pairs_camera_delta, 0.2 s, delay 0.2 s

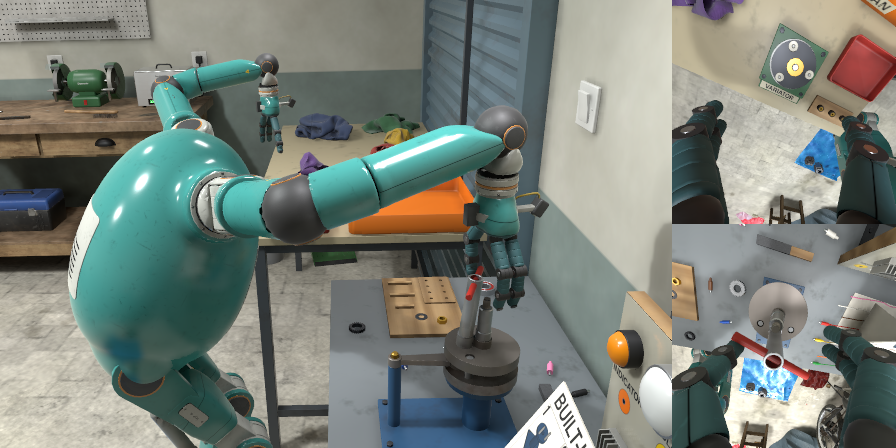R 233 89 911, 3 92 39, 27 37 -89, 88, tips 0 -54 145, 12 51 147, -12 51 147. L -197 -252 1855, 3 92 38, 39 34 -86, 126, tips 0 75 145, 12 -74 147, -12 -74 147. Base. Camera 726, -2 -92 -38

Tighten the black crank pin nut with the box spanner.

R: position x=-11 y=-5 z=+8 rotation rx=-0.1 ry=-2.5 rz=-1.1 grip=-60 thumb thumb_x=+0 thumb_y=+39 thumb_z=-6 index index_x=+0 index_y=-29 index_z=-3 middle middle_x=+0 middle_y=-29 middle_z=-3 | L: position x=+0 y=+0 z=+0 | base forward=+0 left=+0 turn_left=+0.0
